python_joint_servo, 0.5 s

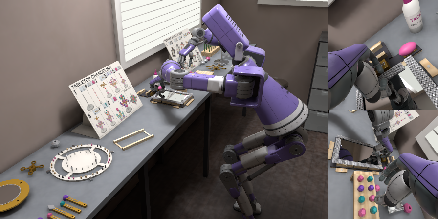R joints 141 85 -85 110 110 -72 -18, 472 -318 154, 0 0 -100, 70 71 0, 35, tips 15 22 125, 23 71 125, 6 72 126, -10 40 66. L joints 128 1 -96 73 61 -68 66, 616 -131 22, -3 1 -100, -97 23 3, 7, tips 18 -31 107, 18 -61 108, 6 -45 64, -10 -42 57. Torso joints 255. Base. Camera 75 1629 827, 25 -86 -45, -97 -26 -3
right.servo_j([2.456, 1.476, -1.483, 1.923, 1.912, -1.258, -0.321])
right.gripper.move(0.035)
right.move_thumb(0.015, 0.022, 0.125)
right.move_index(0.023, 0.071, 0.125)
right.move_middle(0.006, 0.072, 0.126)
right.move_ring(-0.010, 0.040, 0.066)
left.servo_j([2.235, 0.020, -1.678, 1.280, 1.067, -1.183, 1.158])
left.gripper.move(0.007)
left.move_thumb(0.018, -0.031, 0.107)
left.move_index(0.018, -0.061, 0.108)
left.move_middle(0.006, -0.045, 0.064)
left.move_ring(-0.010, -0.042, 0.057)
torso.move(0.255)
base.move(0.000, 0.000, 0.000)

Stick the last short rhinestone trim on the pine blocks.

right.move_thumb(0.015, 0.021, 0.125)
right.move_index(0.023, 0.070, 0.125)
left.servo_j([2.232, 0.044, -1.678, 1.297, 1.061, -1.182, 1.162])
left.gripper.move(0.000)
left.move_thumb(0.019, -0.035, 0.105)
left.move_index(0.019, -0.057, 0.106)
left.move_ring(-0.010, -0.041, 0.058)
